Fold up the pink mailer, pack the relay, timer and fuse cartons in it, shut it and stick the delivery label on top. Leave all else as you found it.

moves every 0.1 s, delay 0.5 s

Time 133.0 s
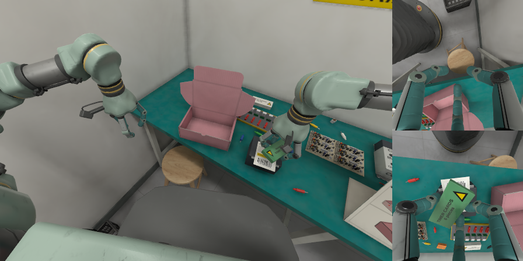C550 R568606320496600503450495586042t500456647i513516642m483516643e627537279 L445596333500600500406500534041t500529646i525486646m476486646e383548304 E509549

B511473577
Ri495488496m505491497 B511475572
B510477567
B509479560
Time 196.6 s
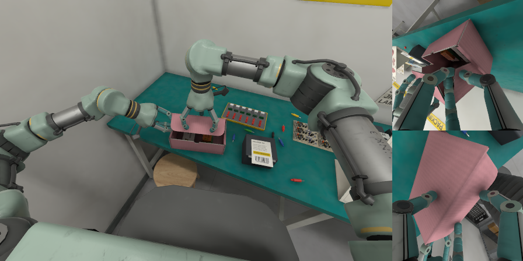C550 R505602345500600499486499401090t500447647i547527647m455527647e568545314 L476612351570568522429563531015t500513646i514495649m508484641e380576294 E509549

R501501500 L470497490503505502500t500509500i511493499m466491496
Ri498499500 L463491514506510505500m477493496
Ri499500500 L463488536508516508500m494499500
Ri500501500 L468484552511522510500m508503503
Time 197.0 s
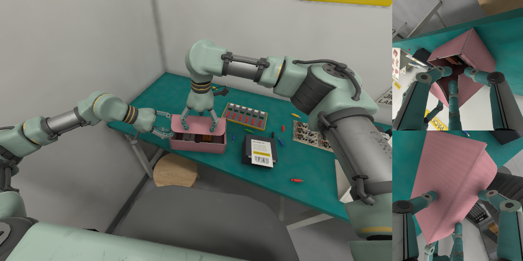C550 R504602344500600499487499401088t500447647i545524647m456528646e568545314 L474613343570568521429563530043t500532647i525486647m479482645e376576289 E509549

Ri501502500 L472483558512525512500m516505504
Rt500501500i502502500m499498501 L485486558513527513500m514504503
Ri502502500 L500491557514528514500m509503501
Rm500498501 L521499556515530515500
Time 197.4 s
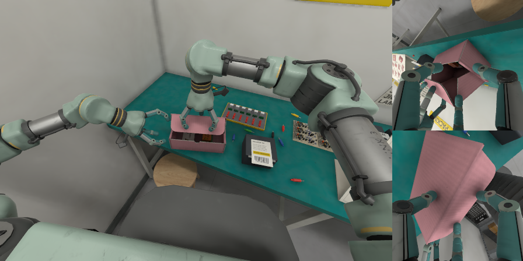C550 R505602345500600500486500401087t500447647i543523647m454525646e568545314 L463612345568571518429558541079t500541647i536480647m447474642e372572286 E509549

L537505555516532516500m502501500
L549510554517533517500
L553512553518534517500
L555514545517531516500
